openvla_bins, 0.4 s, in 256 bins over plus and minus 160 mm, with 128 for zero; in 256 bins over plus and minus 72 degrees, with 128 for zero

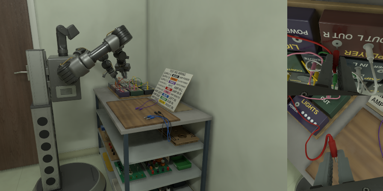R -150 -149 1656, 12 72 68, 97 6 -24, 11. L -247 -126 2021, 49 81 31, -20 -25 95, 10. Base. Camera 501, 0 -97 -26

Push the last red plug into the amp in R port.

128 127 129 128 127 128 1 128 129 128 128 128 128 0 128 128 128
